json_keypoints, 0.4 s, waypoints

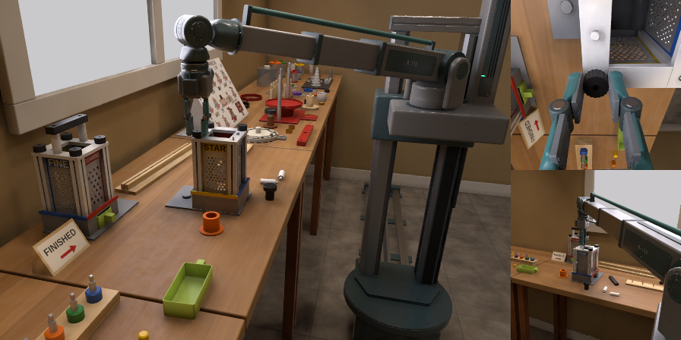R 639 -614 219, 0 0 -100, -6 100 0, 24. Base. Camera 1564 -239 508, -90 -22 -37, -24 97 2
{"arm": {"points": [638.9, -614.4, 338.6, 640.3, -636.1, 218.5, 637.8, -592.0, 218.6]}, "base": [0.0, 0.0, 0.000]}

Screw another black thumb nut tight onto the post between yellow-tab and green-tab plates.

{"arm": {"points": [638.6, -614.1, 338.7, 626.9, -630.6, 218.6, 651.1, -597.3, 218.8]}}
